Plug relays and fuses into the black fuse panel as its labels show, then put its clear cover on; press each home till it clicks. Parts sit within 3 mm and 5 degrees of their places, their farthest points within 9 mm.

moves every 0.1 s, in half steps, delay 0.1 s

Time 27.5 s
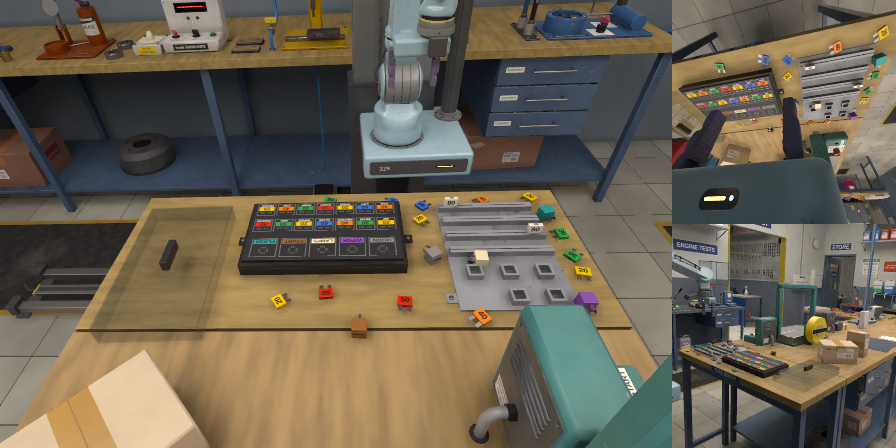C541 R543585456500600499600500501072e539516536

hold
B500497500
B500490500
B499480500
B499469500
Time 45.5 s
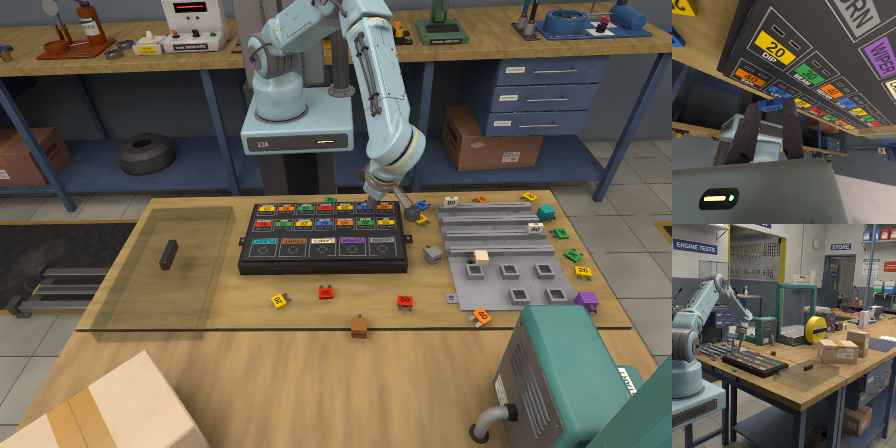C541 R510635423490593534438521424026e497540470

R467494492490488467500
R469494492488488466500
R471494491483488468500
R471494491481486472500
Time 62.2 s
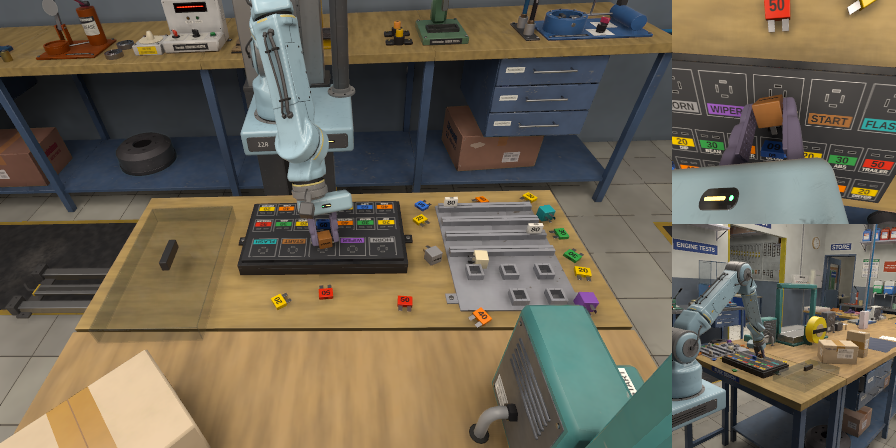C541 R484642400510591459403500476030e459530464

R494496497529500507500
R500496500533500508500
R500498500533500508500
R500500502533500508500
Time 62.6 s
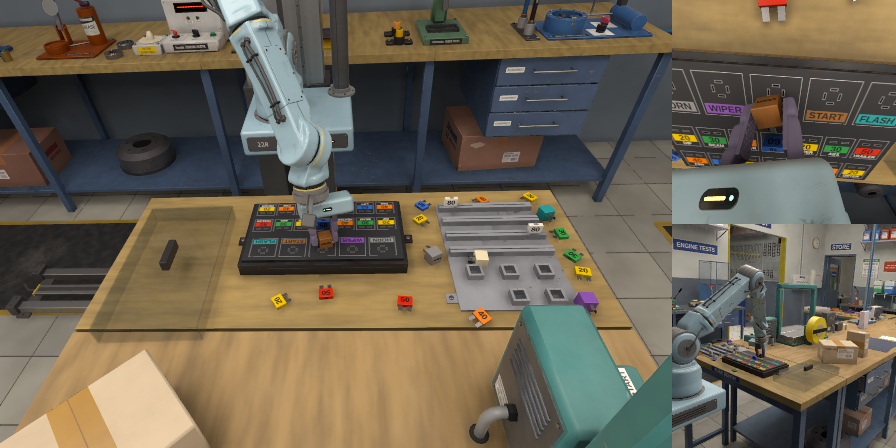C541 R484641400505598481403500476031e447537459

R502500502533500508500
R504502502531500508500e491548471
R504502502529498507500e462568466
R500502502523500507500e443578466
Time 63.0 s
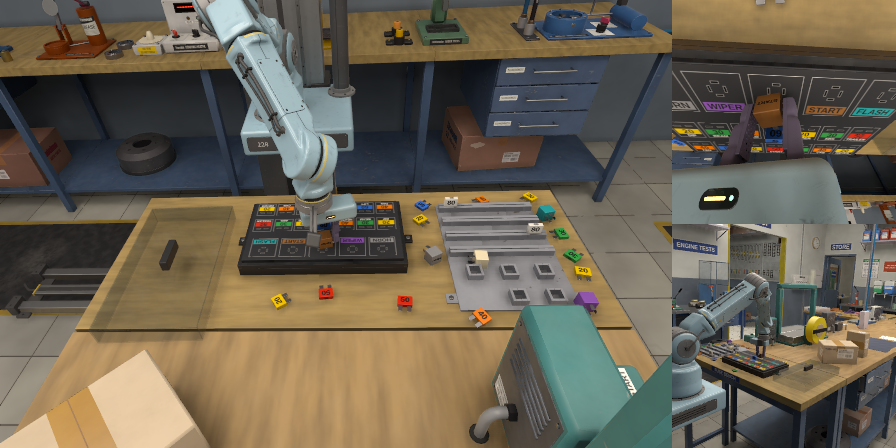C541 R484641400499600505403500475031e443548452

R500502502517500506500e439586469
R500500500514500504500e439596473
R496498498508502503500e452580483
R496498498502504500500
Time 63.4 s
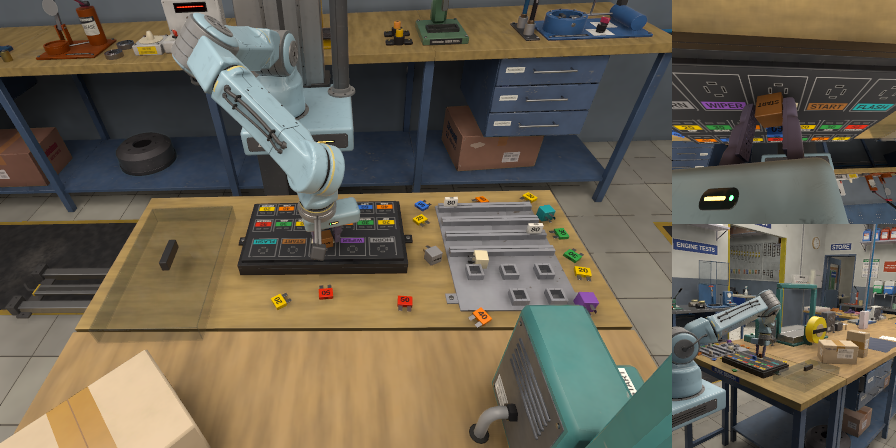C541 R484641400496598517403501475031e431567447

R502498500500502500500
hold
hold
hold
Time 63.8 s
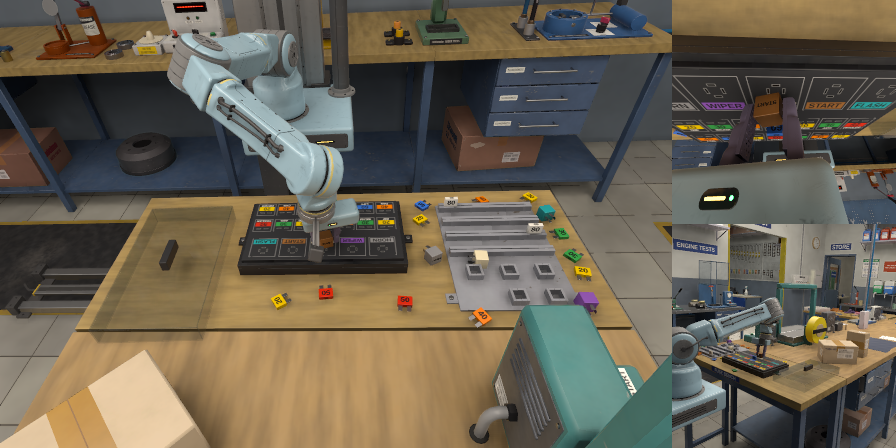C541 R483641400496598518403500477031e431568446

R500500500500500500485
hold
hold
hold
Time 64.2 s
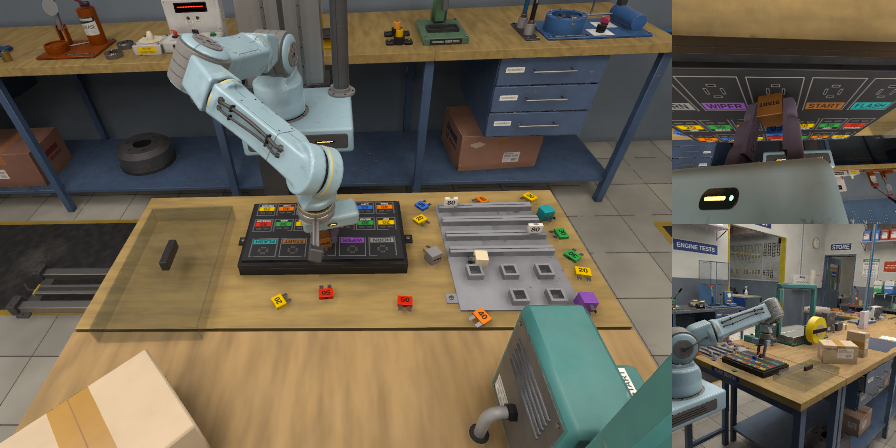C541 R483641400496598518403500477026e431568446

hold
hold
R500498500500504500500
R498496502500512500500
R498494502500522500500
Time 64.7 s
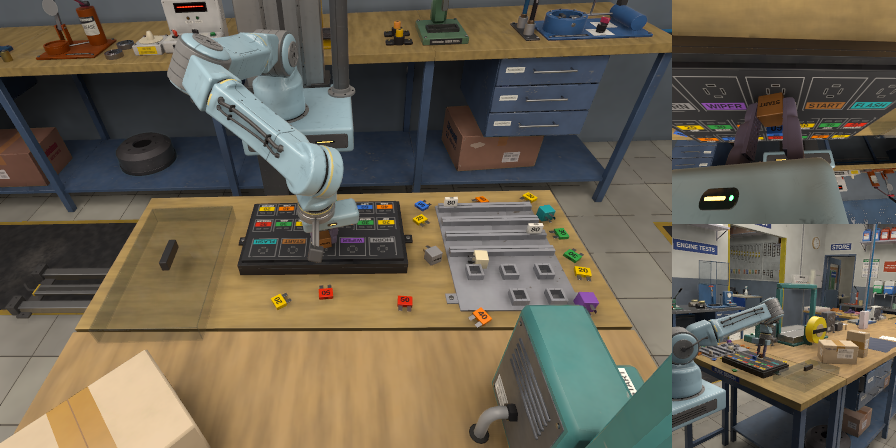C541 R483641400496598518402500479025e430568447

R498494504500530500500
R498496504500536500500e482504502
R498498504500538500500
R497500506500536500500
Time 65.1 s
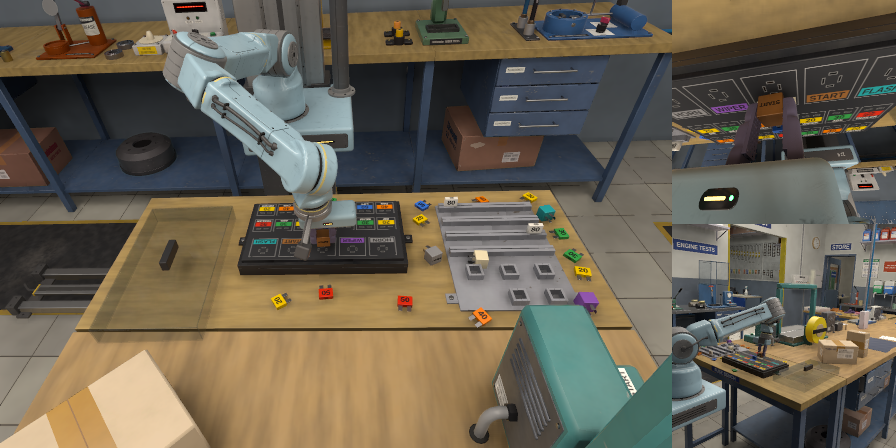C541 R483640401501598518400500503025e427568447

R499500506500536500500
R498500504500536500500
R498502504500534500500
R500502504500532500500e481508504
